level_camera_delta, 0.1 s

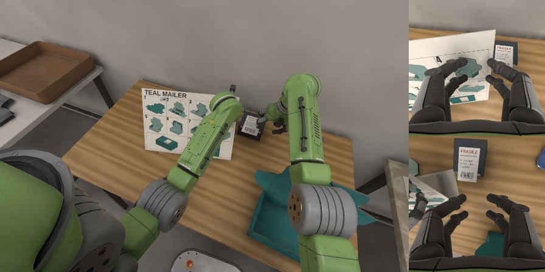R 252 580 482, -4 96 29, 96 12 -25, 36, tips 19 -26 147, 18 26 147, -18 26 147, -18 -26 147. L 103 583 557, 17 75 65, 96 3 -29, 35, tips 19 26 146, 18 -25 146, -18 -26 146, -18 26 147. Base. Camera 1587, 0 80 60, 100 0 0

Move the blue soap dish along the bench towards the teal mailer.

R500500500500500500499i500500500m500500500r500500500 L500500500500500500501t500500500i500498501m500500500r500499500 B508505501
